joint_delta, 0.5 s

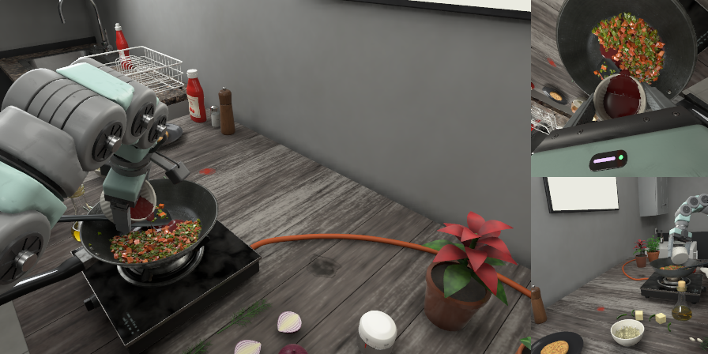R joints 23 22 -28 10 4 -34 -104, 706 330 205, 3 49 -87, -72 -60 -36, 89. Torso joints 360. Base. Camera 549 -238 608, 54 64 -55, 75 -66 -2

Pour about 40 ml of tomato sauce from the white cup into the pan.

R511526451470383518558486 B500500500
